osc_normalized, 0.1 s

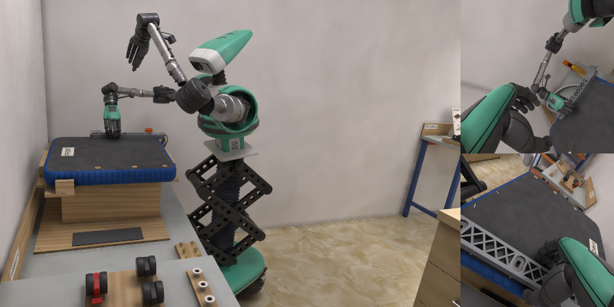R 495 -190 269, -7 -6 -100, -1 100 -6, 57, tips 15 11 124, 21 82 125, 4 82 125, -13 82 121, -28 85 109. L 441 46 615, 31 -20 -93, 22 97 -14, 57, tips 15 -11 124, 21 -83 125, 4 -82 125, -12 -83 122, -28 -85 109. Base. Camera 612 1533 739, -37 -88 -30, -93 35 10

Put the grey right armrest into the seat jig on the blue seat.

[0.002, 0.000, 0.015, 0.000, 0.000, 0.000, -0.18, 0.000, 0.000, 0.000, 0.000, 0.000, 0.000, 0.000, 0.000, 0.000, 0.000, 0.000, 0.000, 0.000, 0.000, 0.000, 0.000, 0.000, 0.000, 0.000, 0.000, 0.000, -0.18, 0.000, 0.000, 0.000, 0.000, 0.000, 0.000, 0.000, 0.000, 0.000, 0.000, 0.000, 0.000, 0.000, 0.000, 0.000, 0.000, 0.000, 0.000]
